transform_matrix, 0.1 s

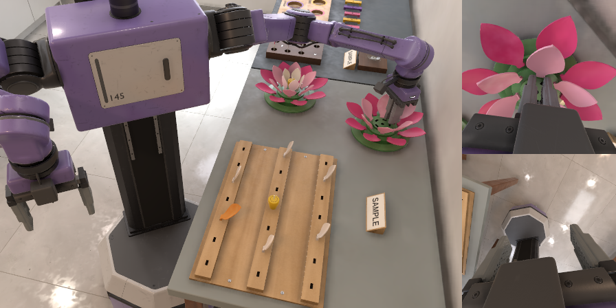R 421 -212 234, 0 0 -100, 0 -100 0, 94. L 228 686 51, 0 0 -100, 100 -7 0, 11. Base. Camera 958 -93 840, -66 25 -70, 35 94 1
right matrix: 1.000 0.000 0.000 0.421 0.000 -1.000 0.000 -0.212 0.000 0.000 -1.000 0.234; gripper: 0.094
left matrix: 0.070 0.998 0.002 0.228 0.998 -0.070 0.005 0.686 0.005 0.002 -1.000 0.051; gripper: 0.011
base: 0.000 0.000 0.000

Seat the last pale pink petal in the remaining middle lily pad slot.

left matrix: 0.071 0.997 0.002 0.228 0.997 -0.071 0.005 0.686 0.005 0.002 -1.000 0.047; gripper: 0.007
